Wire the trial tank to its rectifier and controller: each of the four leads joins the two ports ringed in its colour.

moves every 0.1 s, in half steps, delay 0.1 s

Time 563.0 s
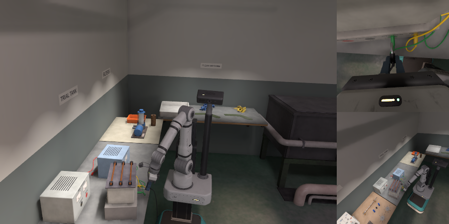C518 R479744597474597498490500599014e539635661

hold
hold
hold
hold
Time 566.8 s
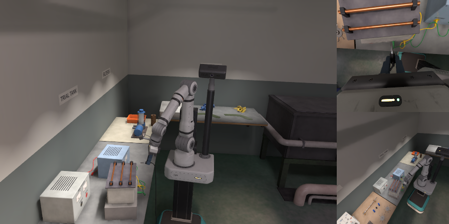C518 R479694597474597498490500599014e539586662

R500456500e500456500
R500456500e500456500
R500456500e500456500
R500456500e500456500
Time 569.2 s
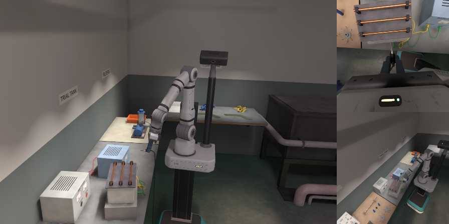C518 R479677597474597498490500599014e539567661

hold
hold
hold
hold
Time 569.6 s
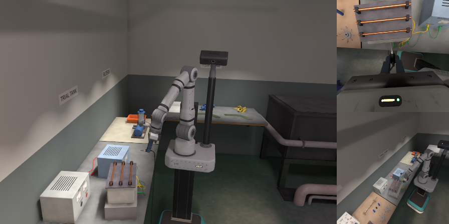C518 R479677597474597498490500599014e539567661

hold
hold
hold
hold
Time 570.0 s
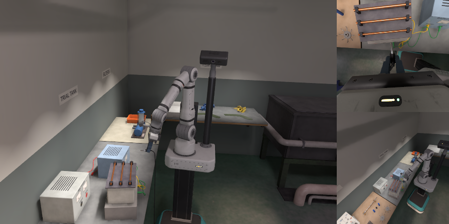C518 R479677597474597498490500599014e539567661

hold
hold
hold
hold
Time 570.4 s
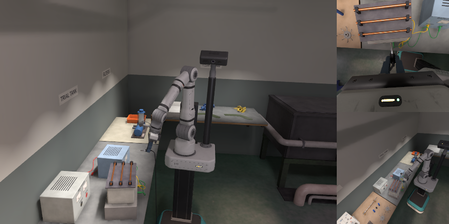C518 R479677597474597498490500599014e539567661

hold
hold
hold
hold
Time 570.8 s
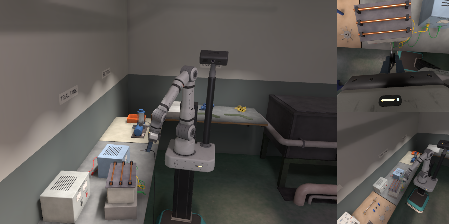C518 R479677597474597498490500599014e539567661

hold
hold
hold
hold
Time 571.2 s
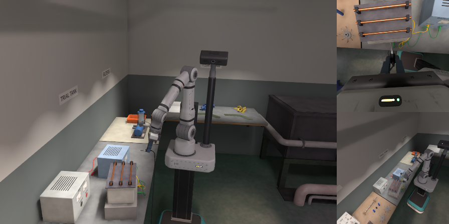C518 R479677597474597498490500599014e539567661

hold
hold
hold
hold
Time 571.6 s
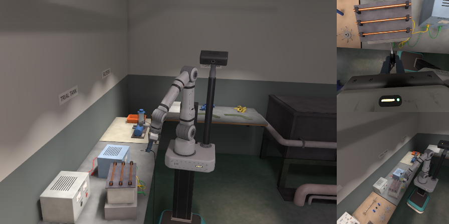C518 R479677597474597498490500599014e539567661

hold
hold
hold
hold
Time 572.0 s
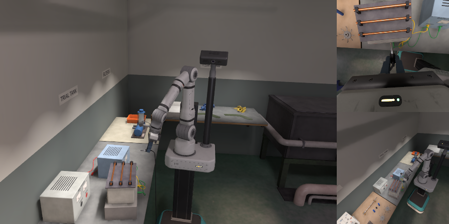C518 R479677597474597498490500599014e539567661

hold
hold
hold
hold
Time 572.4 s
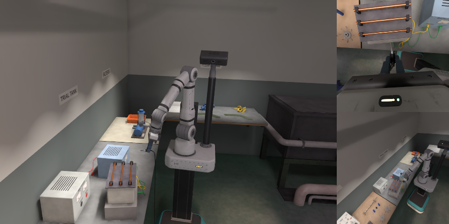C518 R479677597474597498490500599014e539567661

hold
hold
hold
hold
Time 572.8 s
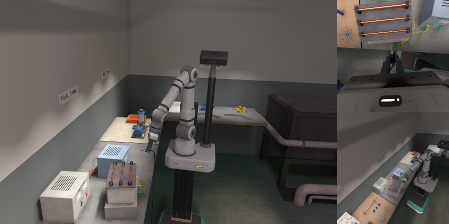C518 R479677597474597498490500599014e539567661

hold
hold
hold
hold
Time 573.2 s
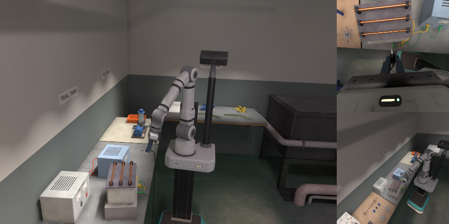C518 R479677597474597498490500599014e539567661

hold
hold
hold
hold
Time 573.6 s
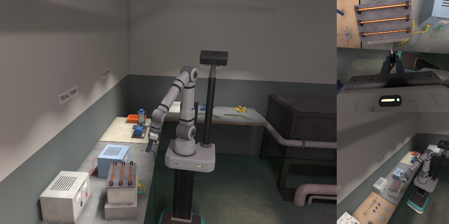C518 R479677597474597498490500599014e539567661

hold
hold
hold
hold
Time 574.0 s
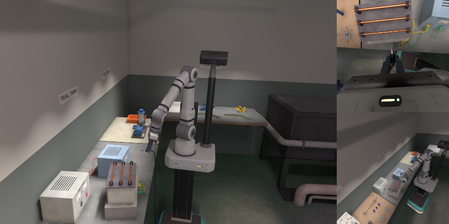C518 R479677597474597498490500599014e539567661

hold
hold
hold
hold
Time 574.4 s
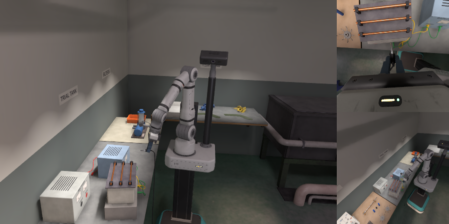C518 R479677597474597498490500599014e539567661

hold
hold
hold
hold
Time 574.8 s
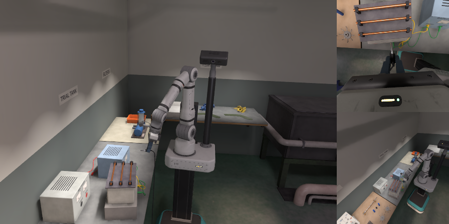C518 R479677597474597498490500599014e539567661

hold
hold
hold
hold
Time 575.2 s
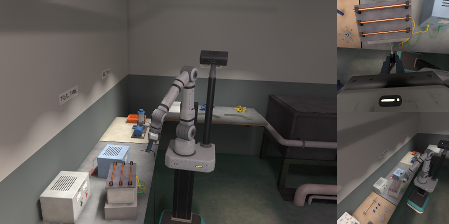C518 R479677597474597498490500599014e539567661

hold
hold
hold
hold
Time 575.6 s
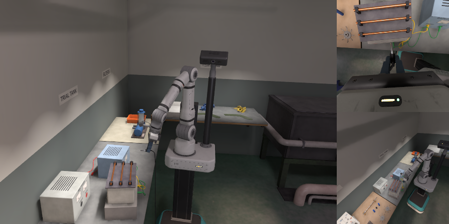C518 R479677597474597498490500599014e539567661

hold
hold
hold
hold
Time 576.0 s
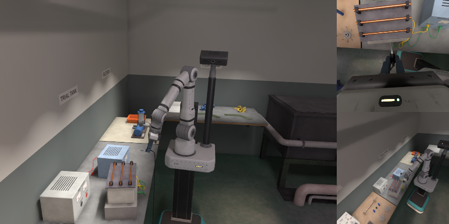C518 R479677597474597498490500599014e539567661

hold
hold
hold
hold
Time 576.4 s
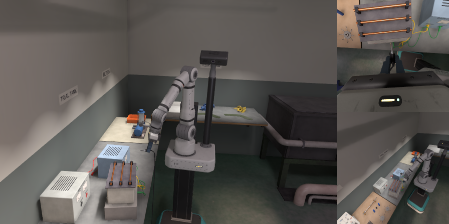C518 R479677597474597498490500599014e539567661

hold
hold
hold
hold
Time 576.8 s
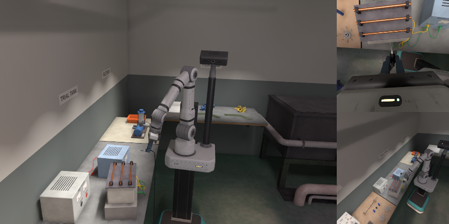C518 R479677597474597498490500599014e539567661

hold
hold
hold
hold
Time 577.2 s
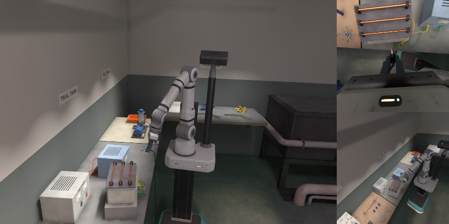C518 R479677597474597498490500599014e539567661

hold
hold
hold
hold
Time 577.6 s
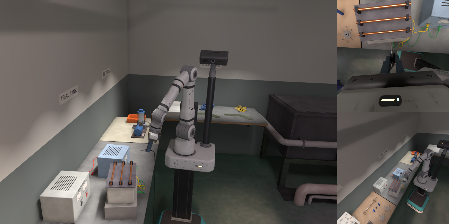C518 R479677597474597498490500599014e539567661

hold
hold
hold
hold
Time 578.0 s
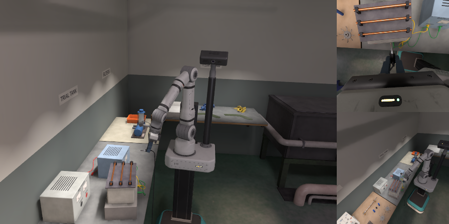C518 R479677597474597498490500599014e539567661

R501496498
R501490498
R501482498
R500474500
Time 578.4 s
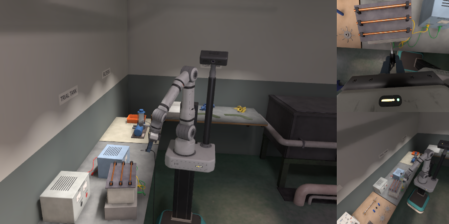C518 R479675597474597498490500599014e539567662

R498464499499498502500
R500456497
R500446497500498503500
R501436496
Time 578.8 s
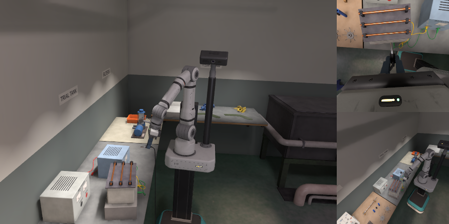C518 R479667596473596497489500599014e542567666

R501426496500498503500
R501418496500498503500
R500408497499498504500
R501400496499498504500
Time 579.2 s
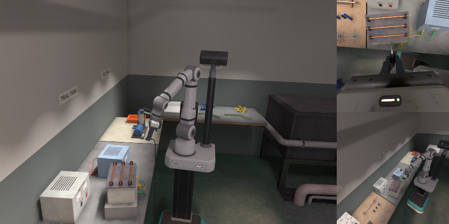C518 R479653595471596497488500599014e546568672

R500390497499496504500
R500382497498496506500
R501374498499496509500
R501372498499496509500
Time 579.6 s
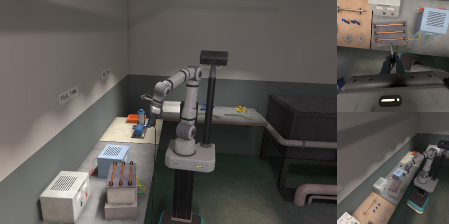C518 R479627595467594495485500599014e549568677

R501370498500496510500
R500372500499496512500
R502372501498496513500
R502372504498496513500
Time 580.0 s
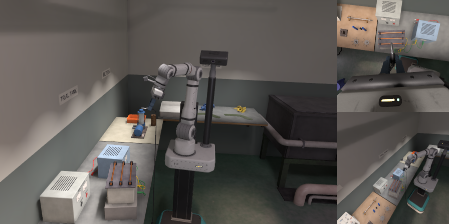C518 R479604594461592493482500598014e548569678

R501372506498496513500
R499374509498496513500
R499378512497496515500
R498380516497496518500
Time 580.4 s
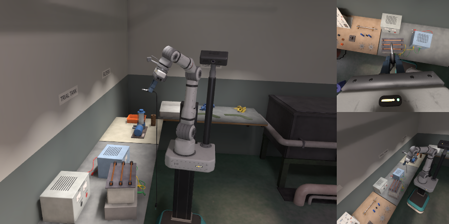C518 R480575596452587489479500598014e546568675

R496386519496496519500
R494390522496496519500
R493394530496496519500
R491396533496496519500
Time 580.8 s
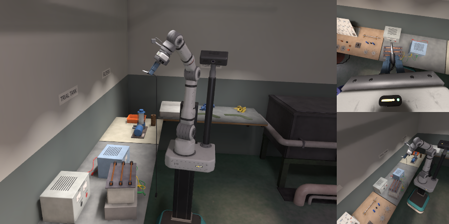C518 R479552601441580485476500597014e544568671

R489402536496498519500
R486408539496498519500
R481412543495498521500
R477418545493498520500
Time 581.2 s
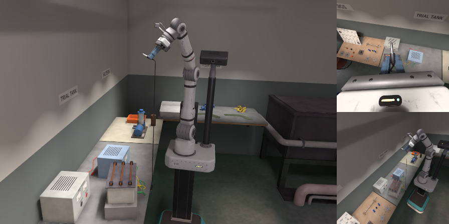C518 R477535608433572482474500597014e542567667

R470424548495498521500
R464432546495500521500
R460440545495500521500
R455446544495500521500
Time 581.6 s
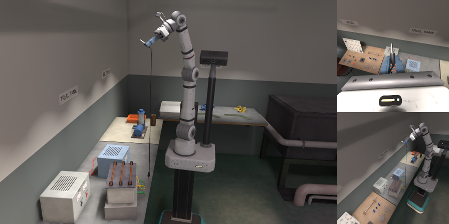C518 R469519618423560478473500596014e540567663

R449454542495500521500
R443458540495502521500
R439464537495502521500
R435468532495502521500
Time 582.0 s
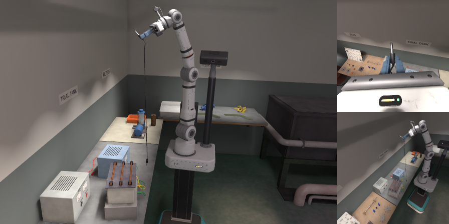C518 R458510626415548476473500596014e539567662

R430476528496502519500
R426482523496502519500
R420488518494502518500
R419492513494502518500
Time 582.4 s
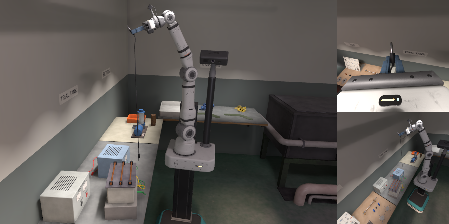C518 R445506631410537476474500597014e538567662

R417496509495502516500
R416502506497502518500
R416508503497502515500
R417512502498502513500
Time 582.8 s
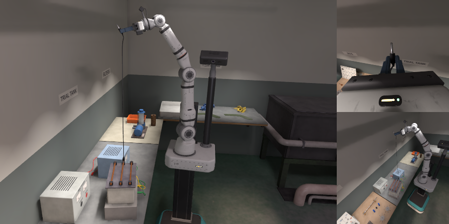C518 R426507633406524476475500597014e535567661

R417516499496502512500
R419520496497502510500
R422524495499502509500
R423528494499502509500
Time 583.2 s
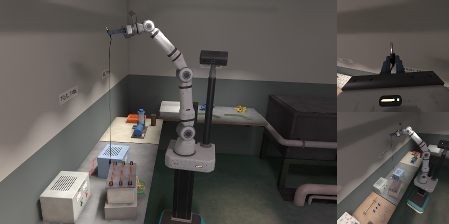C518 R410510632404517477477500597014e529568660

R423532494498502506500
R425534490498502506500
R430536491499502504500
R434538489499502504500
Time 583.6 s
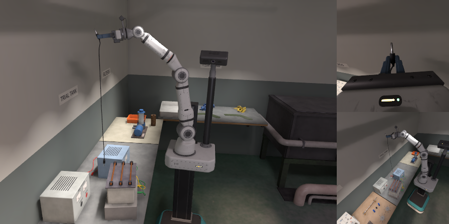C518 R394517631403513478478500598014e522569659

R438536490
R444534492
R450532494
R456532493
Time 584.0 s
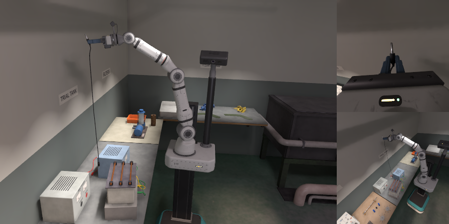C518 R383525629403512479479500598014e515570657

R462528495
R466526492
R472522494500502500500
R476518495
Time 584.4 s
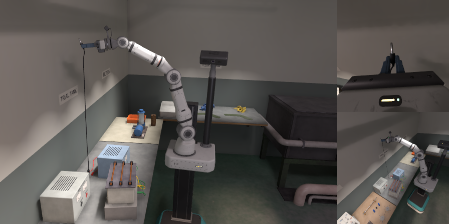C518 R376530628403512479479500598014e511572656

R482514497
R487510498
R491508499
R496504499
